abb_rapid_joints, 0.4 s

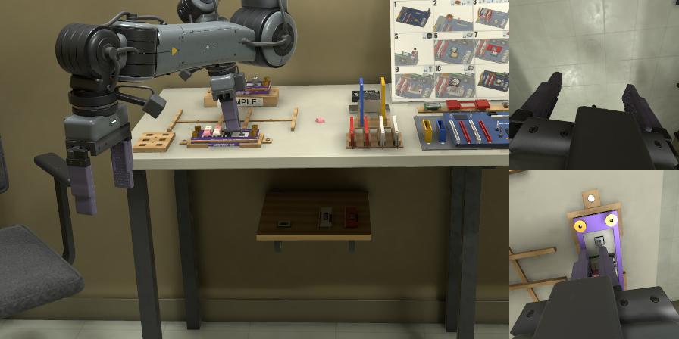R joints 48 22 -101 87 -65 -31 -43, 279 -95 40, -13 -4 -99, -27 96 0, 16. L joints -1 2 70 101 5 -103 -75, 166 627 169, 0 0 -100, 0 -100 0, 94. Torso joints 584. Base. Camera -470 1595 616, 36 -87 -35, -93 -37 -5
T_ROB_R: MoveAbsJ [48.5,21.8,-101.3,87.2,-65.4,-31.0,-43.2], vmax, fine, tool0;
T_ROB_R: g_MoveTo 16.3;
T_ROB_L: MoveAbsJ [-0.5,2.1,69.8,100.9,5.3,-102.7,-74.9], vmax, fine, tool0;
T_ROB_L: g_MoveTo 94.0;
Set_torso [583.9];
Set_base [0.0,0.0,0.0];

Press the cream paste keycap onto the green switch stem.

T_ROB_R: MoveAbsJ [48.5,21.9,-101.3,87.5,-65.3,-31.2,-43.1], vmax, fine, tool0;
T_ROB_R: g_MoveTo 31.3;
T_ROB_L: MoveAbsJ [-0.5,2.1,69.8,100.8,5.3,-102.7,-74.9], vmax, fine, tool0;
